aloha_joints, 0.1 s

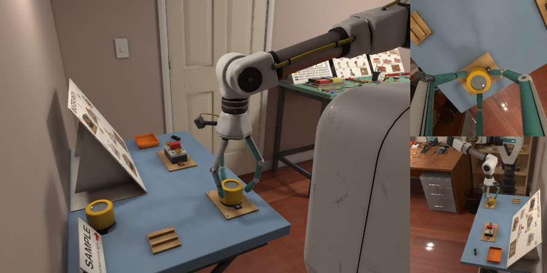R joints 111 28 -111 115 99 -72 139, 524 -30 46, 0 1 -100, 55 -83 -1, 65, tips 0 -39 199, 35 17 199, -31 22 200. Torso joints 309. Base. Camera -35 200 427, 89 -26 -37, -28 -96 -1
[1.944, 0.483, -1.938, 2.006, 1.730, -1.258, 2.433, 0.37, 0.000, -0.039, 0.199, 0.035, 0.017, 0.199, -0.031, 0.022, 0.200, 0.309, 0.000, 0.000, 0.000]

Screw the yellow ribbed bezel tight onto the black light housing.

[1.944, 0.482, -1.938, 2.006, 1.730, -1.258, 2.434, 0.39, 0.000, -0.041, 0.200, 0.036, 0.020, 0.199, -0.035, 0.022, 0.200, 0.309, 0.000, 0.000, 0.000]
